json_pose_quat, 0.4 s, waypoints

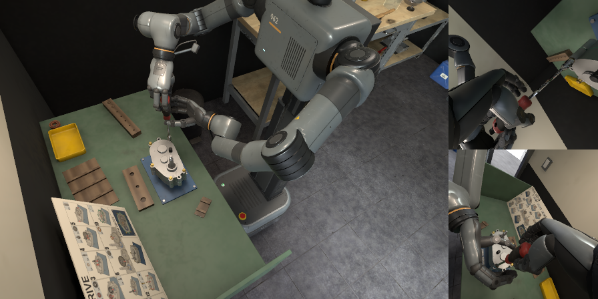R 470 -112 1153, -1 0 -100, 67 74 -1, 33, tips 16 22 124, 26 72 125, 6 72 125, -13 41 57. L 468 -112 1084, 94 -35 -1, 35 93 14, 52, tips 17 -12 123, 27 -81 125, 6 -81 124, -16 -81 121. Base. Camera 682 495 1807, -36 -45 -82, -86 50 10
{"right": {"position": [0.470, -0.112, 1.153], "rotation": [0.002, -0.358, -0.934, 0.002], "gripper": 0.033, "thumb": [0.016, 0.022, 0.124], "index": [0.026, 0.072, 0.125], "middle": [0.006, 0.072, 0.125], "ring": [-0.013, 0.041, 0.057]}, "left": {"position": [0.468, -0.112, 1.084], "rotation": [0.699, 0.176, 0.690, -0.075], "gripper": 0.052, "thumb": [0.017, -0.012, 0.123], "index": [0.027, -0.081, 0.125], "middle": [0.006, -0.081, 0.124], "ring": [-0.016, -0.081, 0.121]}, "base": [0.000, 0.000, 0.000]}

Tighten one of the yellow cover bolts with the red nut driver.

{"right": {"position": [0.470, -0.113, 1.153], "rotation": [0.001, -0.112, -0.994, 0.003], "index": [0.026, 0.071, 0.125], "middle": [0.006, 0.071, 0.125], "ring": [-0.013, 0.040, 0.066]}, "left": {"index": [0.026, -0.081, 0.124]}}
